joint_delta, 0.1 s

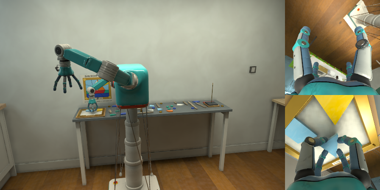R joints 32 73 -60 94 74 -64 -70, 380 -467 44, -2 -1 -100, -15 99 -1, 36, tips 0 -25 123, 24 0 123, 0 24 122, -26 0 123. L joints 91 92 -62 100 -68 110 -57, 389 428 485, 0 0 -100, 0 -100 0, 126, tips 0 73 123, 73 0 123, 0 -73 123, -73 0 123. Torso joints 553. Base. Camera 100 1600 738, -12 -96 -26, -99 13 -2

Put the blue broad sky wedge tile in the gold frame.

R498496499495498503498485t500509497i488500495m500487495r517500493 B500500500
